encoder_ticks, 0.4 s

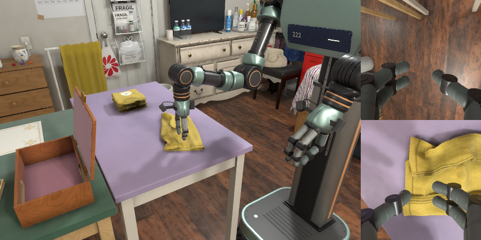R joints 23 -6 85 -6 -108 109, 531 -196 62, 0 0 -100, -32 -95 0, 29, tips 0 -22 144, 12 24 146, -12 24 146. L joints -3 8 136 13 -106 7, 435 231 172, 42 -10 -90, -91 2 -42, 31, tips 0 25 146, 12 -23 147, -12 -23 147. Torso joints 745. Base. Camera 941 551 563, -42 -78 -46, -87 49 -3
2304,1977,3014,1981,824,3292,29,0,-22,144,12,24,146,-12,24,146,2009,2139,3594,2196,839,2124,31,0,25,146,12,-23,147,-12,-23,147,745,0,0,2048

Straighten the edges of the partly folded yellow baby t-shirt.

2295,1968,3017,1973,830,3292,36,0,-27,146,12,26,146,-12,26,146,2009,2139,3594,2196,839,2124,31,0,24,145,12,-24,147,-12,-23,147,745,0,0,2048
